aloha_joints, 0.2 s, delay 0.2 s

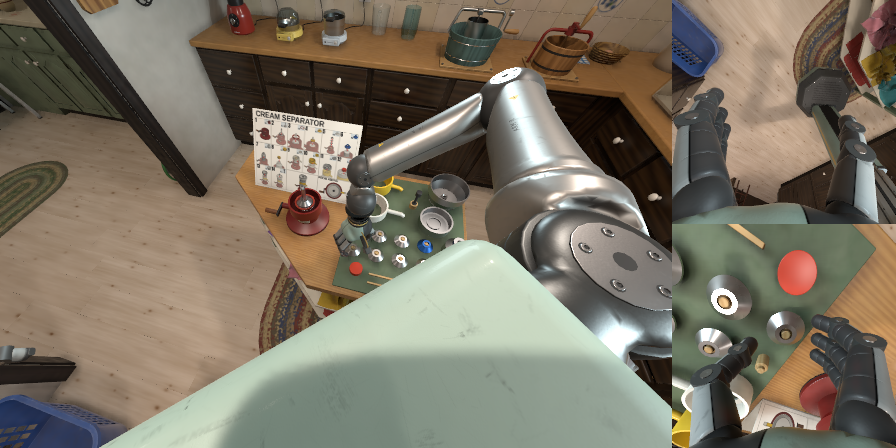R joints 90 50 -124 118 -59 -15 72, 392 -256 65, -1 0 -100, 14 99 0, 63, tips 0 -41 145, 23 39 146, 0 40 147, -23 39 146. L joints 5 139 -14 130 -51 32 -137, 348 438 365, 0 0 -100, 0 -100 0, 126, tips 0 76 145, 23 -74 147, 0 -74 147, -23 -74 147. Torso joints 826. Base. Head -29 57. Camera 115 -33 739, 47 -26 -84, -48 -88 0
[0.093, 2.423, -0.242, 2.277, -0.886, 0.555, -2.384, 1.00, 0.000, 0.076, 0.145, 0.023, -0.074, 0.147, 0.000, -0.074, 0.147, -0.023, -0.074, 0.147, 1.565, 0.878, -2.167, 2.066, -1.028, -0.270, 1.249, 0.50, 0.000, -0.041, 0.145, 0.023, 0.039, 0.146, 0.000, 0.040, 0.147, -0.023, 0.039, 0.146, 0.826, 0.000, 0.000, 0.000, -0.500, 1.001]

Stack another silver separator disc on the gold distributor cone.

[0.093, 2.423, -0.242, 2.277, -0.886, 0.555, -2.384, 1.00, 0.000, 0.076, 0.145, 0.023, -0.074, 0.147, 0.000, -0.074, 0.147, -0.023, -0.074, 0.147, 1.488, 0.857, -2.175, 2.001, -0.958, -0.306, 1.197, 0.50, 0.000, -0.041, 0.145, 0.023, 0.038, 0.146, 0.000, 0.039, 0.147, -0.023, 0.038, 0.146, 0.826, 0.000, 0.000, 0.000, -0.499, 1.001]
